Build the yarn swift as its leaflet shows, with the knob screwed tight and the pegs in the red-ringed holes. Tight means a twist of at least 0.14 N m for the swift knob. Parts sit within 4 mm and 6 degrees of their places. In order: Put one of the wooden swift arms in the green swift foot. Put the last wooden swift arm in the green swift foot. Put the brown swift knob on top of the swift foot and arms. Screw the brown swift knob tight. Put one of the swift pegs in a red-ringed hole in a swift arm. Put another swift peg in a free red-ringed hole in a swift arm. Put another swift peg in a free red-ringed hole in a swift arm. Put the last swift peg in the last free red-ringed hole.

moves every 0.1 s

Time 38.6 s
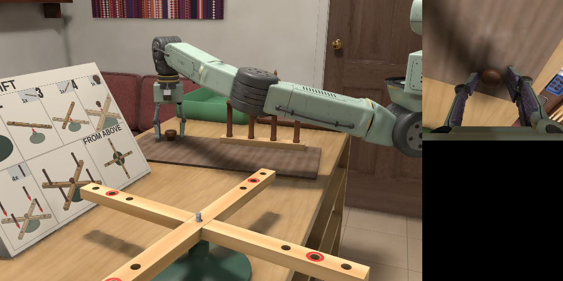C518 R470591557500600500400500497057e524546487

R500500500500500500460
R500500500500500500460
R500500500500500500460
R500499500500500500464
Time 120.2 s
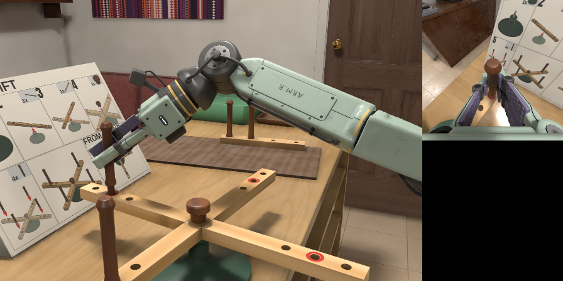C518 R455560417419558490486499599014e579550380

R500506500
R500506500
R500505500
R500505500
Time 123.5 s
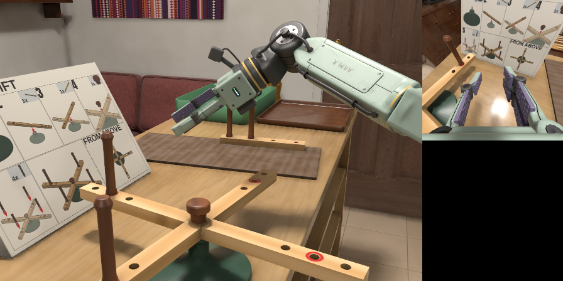C518 R488553449419558506507499600044e588545374

R529500552500511499500
R528501551500512499500
R528500552500512499500
R528500553500511499500e487491514
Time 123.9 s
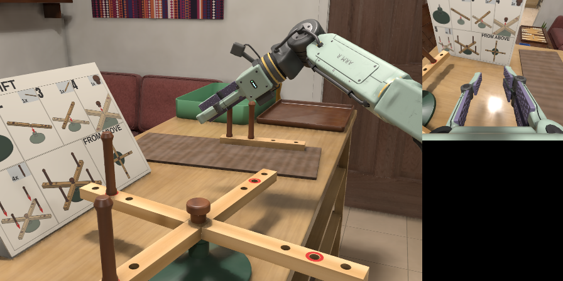C518 R500554470421559519523500597044e584543378

R529500552500511499500
R529501552500511499500
R529501552500512500500
R529500552500512500500
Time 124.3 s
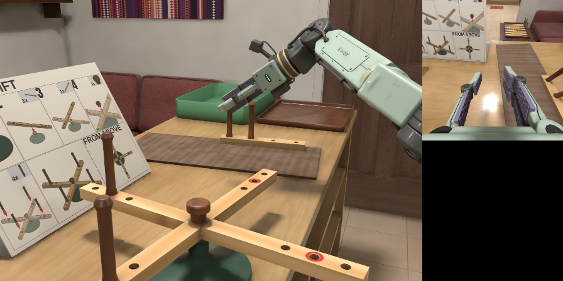C518 R512554491425559530538500593044e577540385

R528500551500511499500
R529500552500511499500
R529500551500511500500
R529500550500511500500
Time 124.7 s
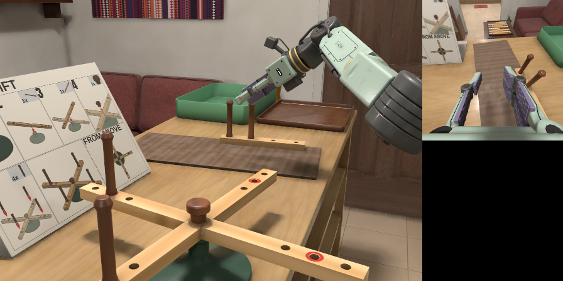C518 R524554512431560541551500586044e570536397

R529500552500512499500
R528501551500512499500
R527502551500511500500e486491534
R521507544500509500500
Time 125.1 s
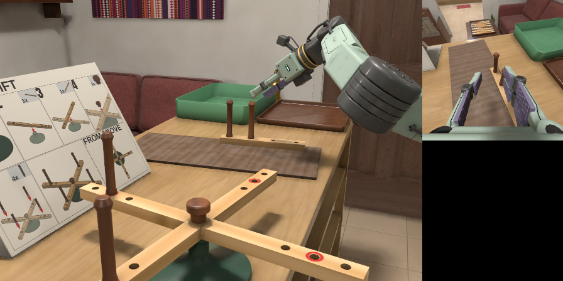C518 R536555533439561551564500577044e563533411

R509514531500506500500
R499517517
R497510506
hold
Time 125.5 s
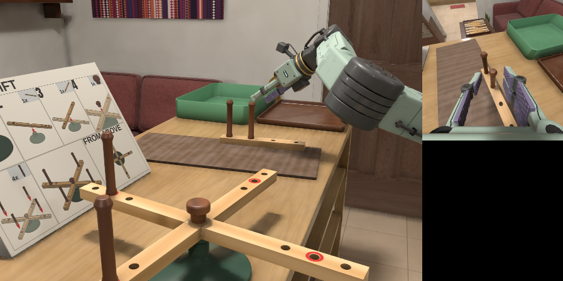C518 R536559539441561553567500575044e560534418

R501500500
hold
R498507502
R493519506
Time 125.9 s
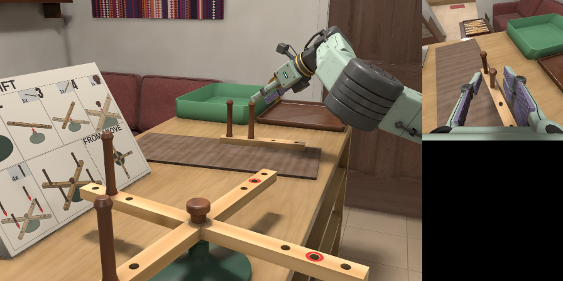C518 R536561540441561553567500574044e560534418

R488532511
R485539514
R485538513
R488531510
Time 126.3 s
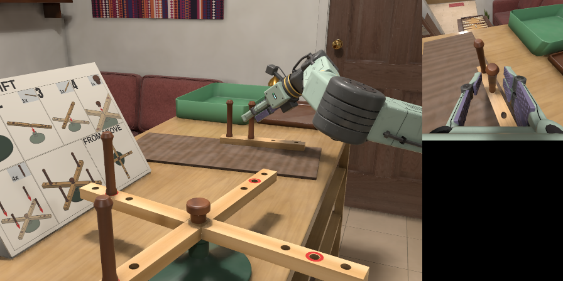C518 R530576545441561553567500575044e556542422

R492521507
R497510503
R499502500
hold
R500500500500500500460
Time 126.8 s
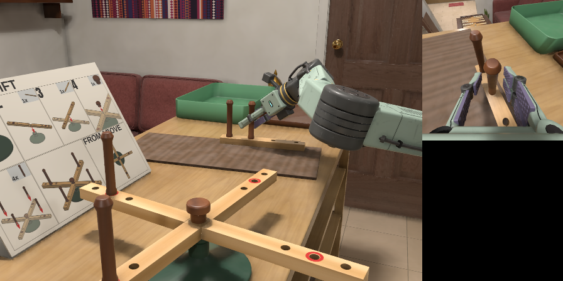C518 R529580546441561553567500574044e555545424

R500500500500500500460
R500500500500500500460
R500500500500500500462
hold
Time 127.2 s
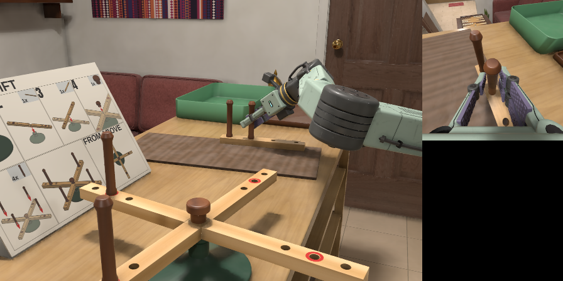C518 R529580546441561553567500574022e555545424

hold
hold
hold
hold
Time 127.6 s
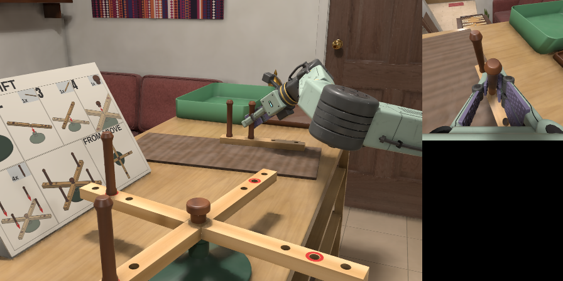C518 R529580546441561553567500574014e555545424

hold
hold
hold
R500486500
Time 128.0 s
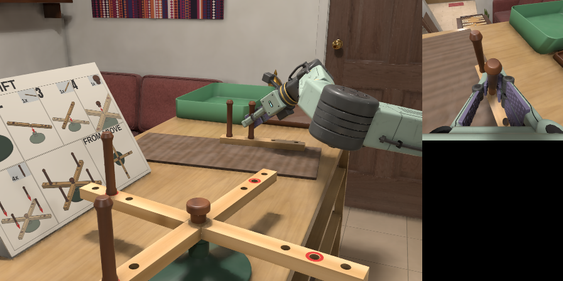C518 R529580546441561553567500574014e555545424

R500474496
R500471482500497500500
R500477466500494500500e513484474
R501483454500492500500
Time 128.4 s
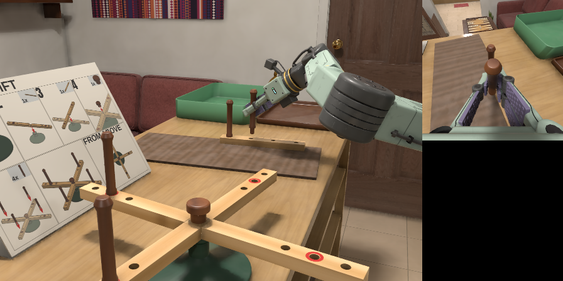C518 R529569537438560550563500578014e558540418

R501487448500490500500
R501489447500490499500
R500489445500490499500
R500489445500489500500
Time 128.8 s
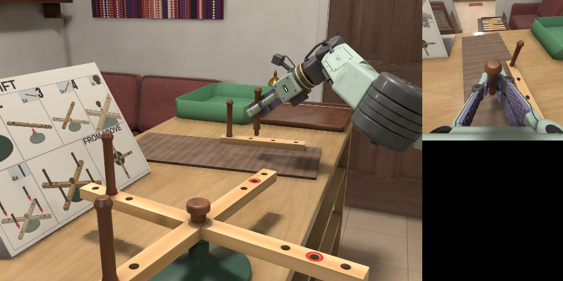C518 R529564515432560541551499586014e566537402

R500489445500489500500
R501489445499489500500
R501488444499489499500
R501489444500490499500
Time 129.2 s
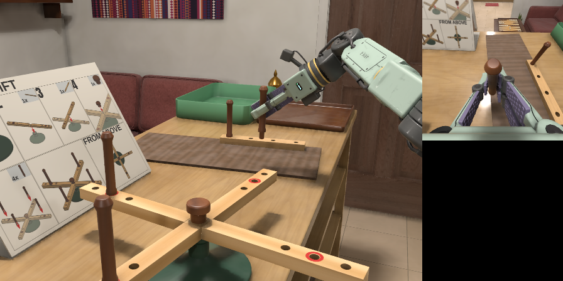C518 R529559492427561531538499592014e578538386

R500490445500490500500
R500490445499490500500
R501490444499489500500
R501492445500489500500e538506474
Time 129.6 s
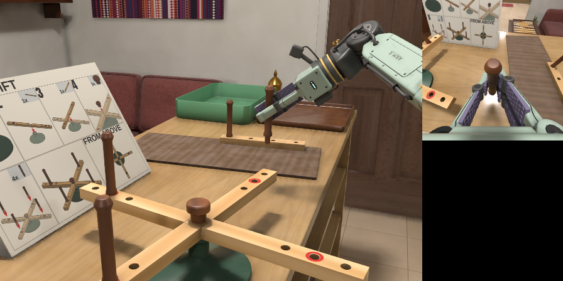C518 R529555469423560520524500597014e592541373

R501492443500489500500
R501493445500490499500
R500493444500489500500
R500495444500489500500
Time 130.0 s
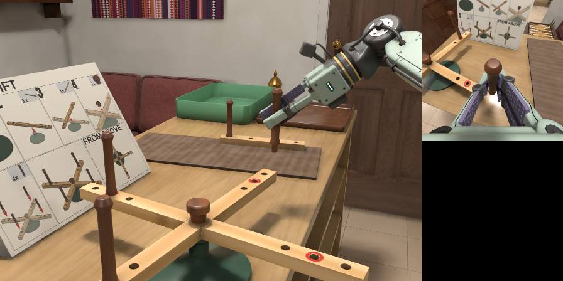C518 R529552446421560508510499600014e607546363

R501495443499489500500
R501495445499490500500e519529489
R501495445500489500500e503544493
R501498443500489500500e501548495
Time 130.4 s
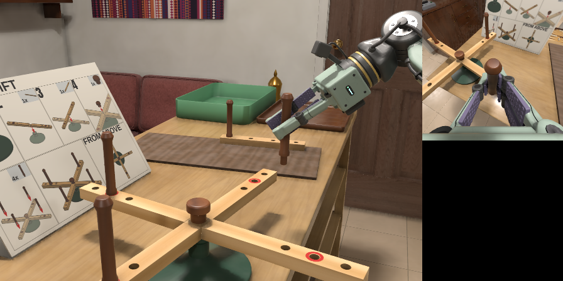C518 R530550423420560497496499600014e616558358

R501498443499489500500e499543499
R501498444499489500500e500536501
R501498444500489499500e499533502
R501497444500489500500e498529504
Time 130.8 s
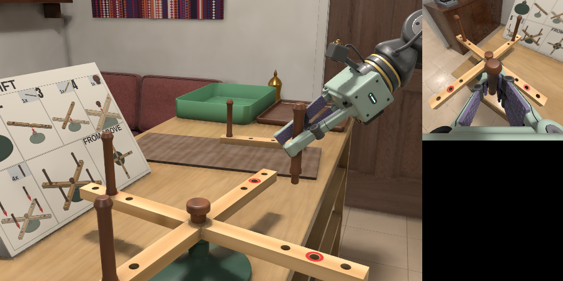C518 R530549400422561486482499598014e617574358

R501498444500489500500e498527504
R500498444499488500500e499523503
R501499446499489500500e501516503
R501504452499490500500e500517504
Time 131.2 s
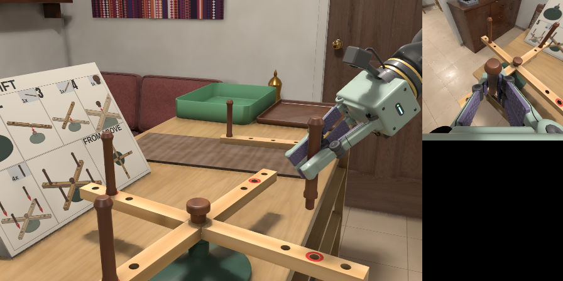C518 R531549377425561474467499594014e617584359

R501509460499492500500e500521505
R500517475499495500500e501523506
R499520488
R499515497500499500500
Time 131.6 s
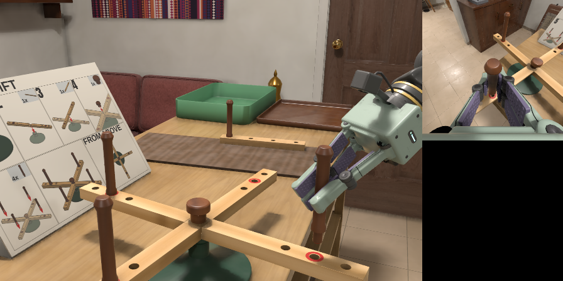C518 R531555368427561469461500592014e618593361

hold
hold
hold
R499501501
R499503500500500501500e496508504
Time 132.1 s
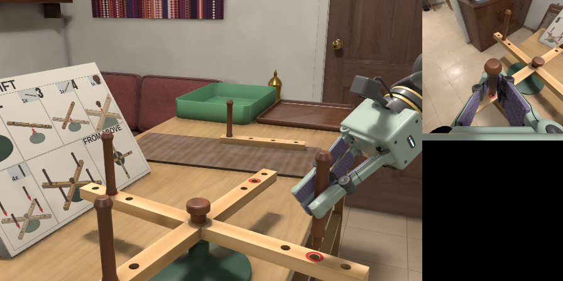C518 R531556368427561469461499592014e619594361

R499505500e496511505
R500506500
R500506500
R500506500
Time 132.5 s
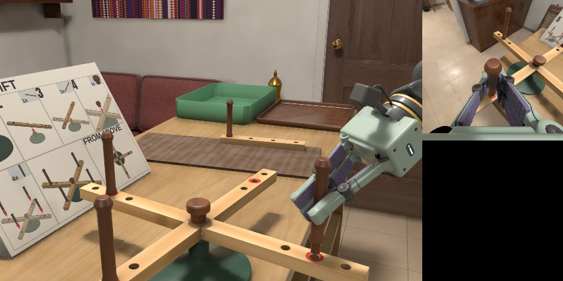C518 R530558368426560469461499592014e618598363

R500506500
R500506500e497508504
R500506500e495510505
R500506500e497508504
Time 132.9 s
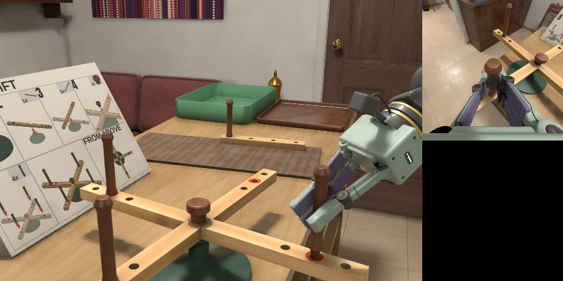C518 R530561368426560469461499592014e617601364

R500506500
R500506500
R500506500
R500505500e497508505
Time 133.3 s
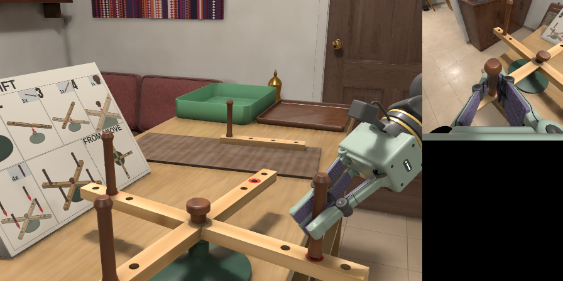C518 R530563368426560469461499592014e618603365

R500504500e495508506
R500503500
hold
hold
hold
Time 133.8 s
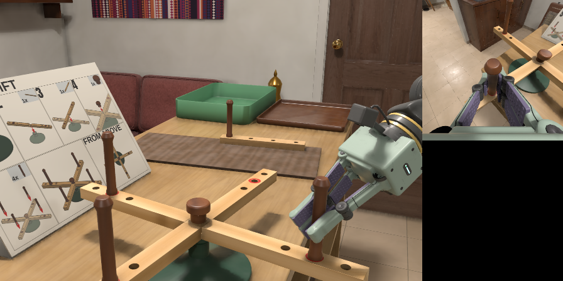C518 R530564368426560469461499592014e617606367

R500500500500500500530
hold
hold
hold
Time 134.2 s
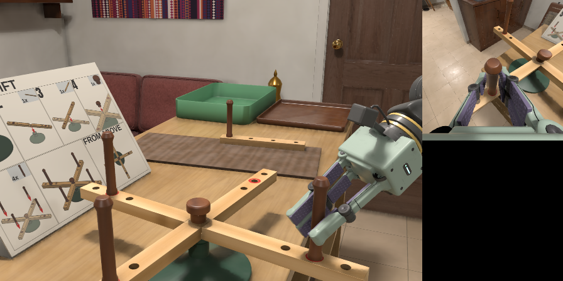C518 R530564368426560469461499592029e617606367

hold
hold
hold
hold
R504496502500503500500
